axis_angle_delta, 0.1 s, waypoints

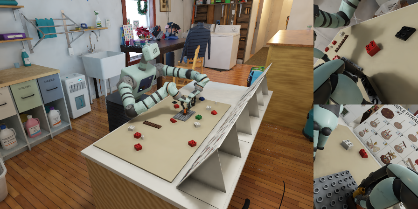R 625 -159 855, 2 16 -99, 92 38 8, 5, tips 14 31 104, 20 52 107, 5 44 104. L 598 -13 830, 0 0 -100, 35 94 0, 39, tips 14 -6 105, 12 -76 107, 5 -38 53. Base. Camera 1157 -1291 1459, -52 75 -41, 83 56 -2

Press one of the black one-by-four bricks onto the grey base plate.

right position: 0.0 0.0 -0.8; rotation: -0.41 0.91 0.07 1.1; gripper: 0.0; thumb: 0.1 1.6 -0.6; index: -0.2 -1.6 -0.5; middle: 0.0 -0.6 -0.3
left position: 0.1 0.0 0.0; rotation: 0.26 0.17 0.95 0.6; gripper: 2.4; thumb: 0.1 -1.6 -0.1; index: 0.1 1.5 0.1; middle: 0.0 0.0 0.0
base: 0.0 0.0 0.0
